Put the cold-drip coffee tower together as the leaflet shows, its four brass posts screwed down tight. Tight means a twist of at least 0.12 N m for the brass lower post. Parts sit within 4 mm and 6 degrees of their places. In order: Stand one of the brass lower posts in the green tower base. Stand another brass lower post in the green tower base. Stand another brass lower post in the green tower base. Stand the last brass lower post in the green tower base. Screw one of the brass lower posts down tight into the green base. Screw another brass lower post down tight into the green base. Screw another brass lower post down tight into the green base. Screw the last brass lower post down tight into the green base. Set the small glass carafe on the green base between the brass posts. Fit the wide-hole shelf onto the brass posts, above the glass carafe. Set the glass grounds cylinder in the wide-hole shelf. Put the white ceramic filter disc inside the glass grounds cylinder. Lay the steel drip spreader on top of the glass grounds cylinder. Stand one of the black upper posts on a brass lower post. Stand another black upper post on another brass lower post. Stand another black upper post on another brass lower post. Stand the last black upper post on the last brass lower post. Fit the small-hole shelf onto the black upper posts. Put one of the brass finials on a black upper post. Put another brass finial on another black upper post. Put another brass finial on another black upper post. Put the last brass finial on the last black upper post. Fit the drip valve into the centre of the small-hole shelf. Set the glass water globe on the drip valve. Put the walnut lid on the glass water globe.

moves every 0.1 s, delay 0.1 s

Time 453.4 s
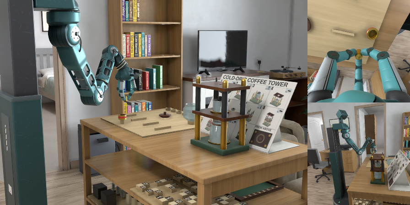C511 R463582732500600501402500478014t500485651i513508651m487508651e428572686

R548481488500512499500
R550480485500512500500
R551480483500513500500
R551480480500513500500
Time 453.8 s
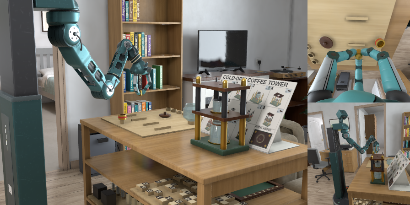C511 R483574727501600500400501495014t500485651i513508651m487508651e440565689

R550480477500513501500
R549480474500512501500
R548480471500512500500
R547480468500513499500
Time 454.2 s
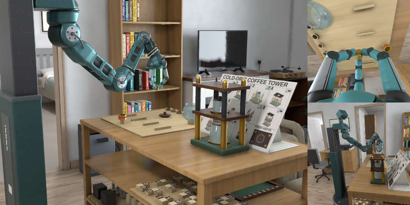C511 R504566718499600500401499514014t500485651i513508651m487508651e455556688

R547480465500513499500
R546480462500513499500
R544480460500512499500
R543480457500512499500
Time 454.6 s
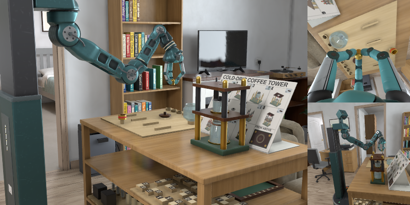C511 R526557702500600500406500534014t500485651i513508651m487508651e472544680

R541480455500513500500
R538481454500513500500
R535481453500512499500
R533481450500511499500
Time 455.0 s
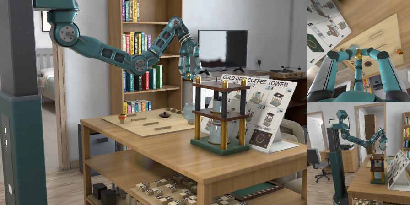C511 R543549683499600500414499550014t500485651i513508651m487508651e482533671

R533480446499512499500
R532480443499513500500
R529481442500513499500i482488488m518489489
R524484445500511499500i482488488m518489489
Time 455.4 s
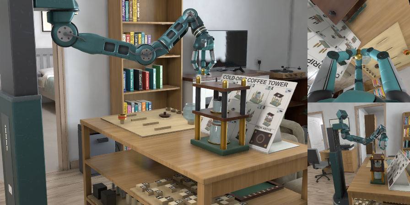C511 R554542663499600500422499563014t500485651i513508651m487508651e489522661

R519489451500509499500i482488488m518489489
R512495466500507499500i482488488m517489489
R507499480i482488488m517489489
R503501493i482488488m517488489
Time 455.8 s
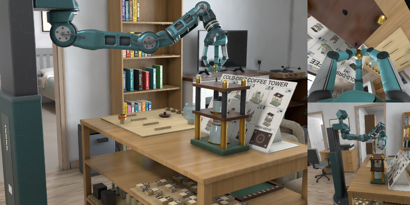C511 R562537643500600501432499573014t500485651i513508651m487508651e493511650

Ri482488488m517488489
R500500501499501500500i482488488m517488489
Ri482488488m517488489
R500499500500500500500i482488488m517488489
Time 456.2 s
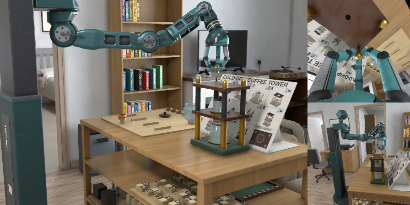C511 R563538641500600500433500574014t500485651i513508651m487508651e493510649

R499500500i482488488m517488489
Ri482488488m517488489
Ri482488488m517488489
Ri482488488m517488489
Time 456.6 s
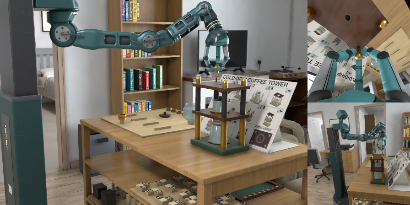C511 R563538641500600500433500574014t500485651i513508651m487508651e493511649

Ri482488488m517488489
R500500500i482487488m517488489
R501503501499500500500i482487488m517488489
R501506502i482487488m517488489
R501508502499500500500i482487488m517488489
R501507501499500500500i482487488m517488489
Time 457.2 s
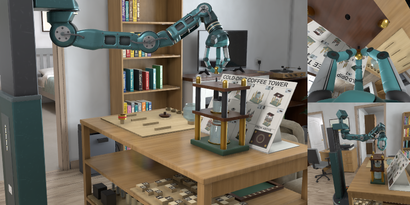C511 R564540642500600499433501574014t500485651i513508651m487508651e493512649

R500507501i482487488m517488489
R500506501i482487488m517488489
R500506500i482487488m517488489
R500506500i482487488m517488489
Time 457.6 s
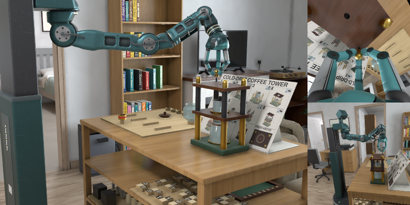C511 R564543642500600498432501574014t500485651i513508651m487508651e493513650

R500506500i482487488m517488489
R500505500i482487488m517488489
R499507500i482487488m517488489
R499509500i482487488m517488489
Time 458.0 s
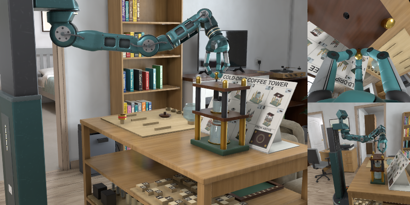C511 R564545642500600498432501574014t500485651i513508651m487508651e492516650

R500508500i482487488m517488489
R500504500i482487488m517488489
R500502500i482487488m517488489
Ri482487488m517488489
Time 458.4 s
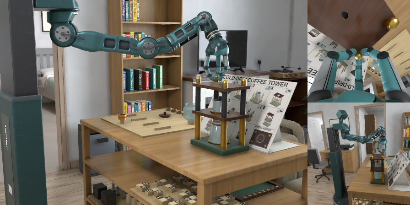C511 R564548642500600498433501574014t500485651i513508651m487508651e492517650

Ri482487488m517488489
Ri482487488m517488489
Ri483487488m517488489
Ri483487488m517488489
Rt500511495i487490492m513491493
Rt500504499i495496498m505497498
Rt500499500i501500500m499500500
Rt500499500i501501500
Rt500498499i502501499m499501499
Rt500498500i502501500m498501500
Rt500495500i505503500m496502500
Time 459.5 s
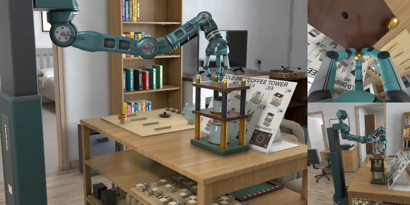C511 R564548642500600498433501574018t500483651i515509652m485509651e492517650

Rt500495501i505503501m495503501
hold
Rt500497501
hold
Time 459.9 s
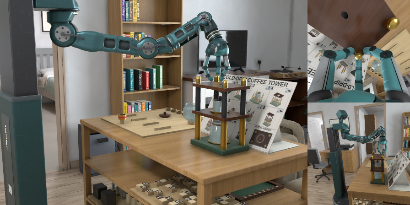C511 R564548642500600498433501574030t500476652i520512652m480512652e492517650

hold
R500498500
R500493500m499501500
R499485500
R498475503500499500500
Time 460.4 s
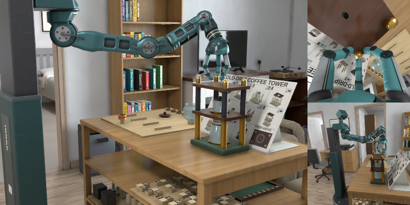C511 R564545642500600498433501574031t500476653i520512652m479512652e492515650

R496469508500498500500t500497500i503502500m497502500
R491476520500495500500t500492500i508505500m493504500
R484490533500491500500t500488500i511506500m490506500
R476507547500487501500t500491500
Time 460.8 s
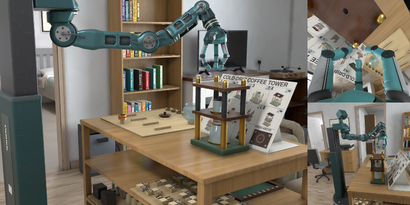C511 R560536649500600498427501569045t500469653i526515652m474515652e492514654

R470519554500485501500
R466525555500484501500
R463525552500483500500
R461525549500483501500
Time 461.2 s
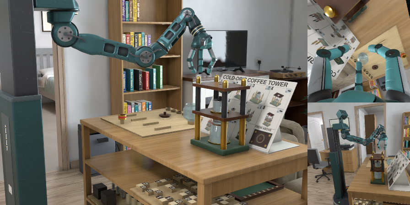C511 R547544672501600498414502551056t500464653i531518652m469518652e485531666

R459525547501484501500
R458525544501484501500
R457525541500483501500
R456525539500483501500
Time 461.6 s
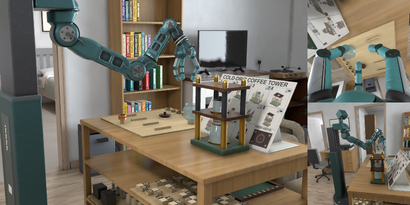C511 R530555690501600499404501529056t500464653i531518652m469518652e473546675

R455524536500484501500
R453524532501484501500
R452525529501483501500
R452525526500483501500
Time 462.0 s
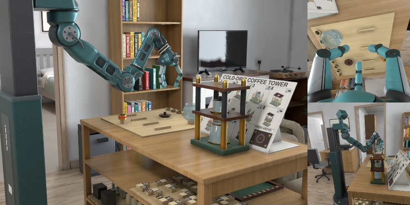C511 R513564703501600499400501508056t500464653i531518652m469518652e463556679

R452525524500484501500
R452524521500484501500
R452524518500483501500
R452524515501483501500
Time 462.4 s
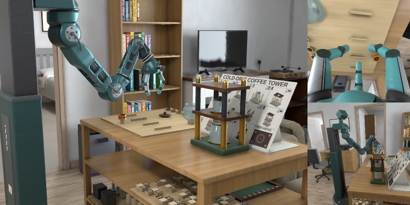C511 R493574712501600499401501484056t500464653i531518652m469518652e448567681

R451525512501484501500
R452525509500484501500
R453525507500484501500
R458524504500485501500
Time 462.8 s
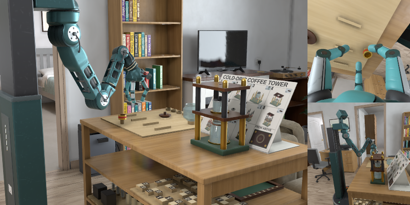C511 R470585717500600499409500459056t500464653i531518652m469518652e430578675

R464523502500487500500
R475519501500491500500
R486514500501495501500
R494507500
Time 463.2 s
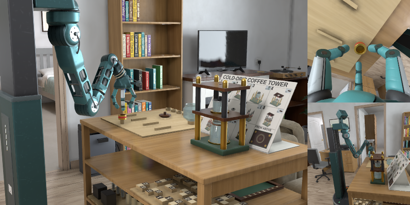C511 R459593718500600500415500447056t500464653i531518652m469518652e422583668

hold
hold
hold
hold
R500509499
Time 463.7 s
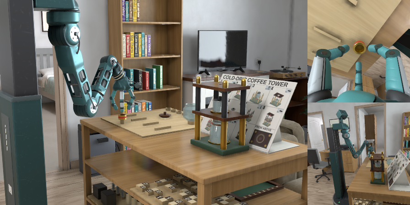C511 R459594718500600500416500446056t500464653i531518652m469518652e422583667

R500517498499500500500
R500523498
R500522500t500503500i498499500m502499500
R499516500t500509500i493496500m507496500
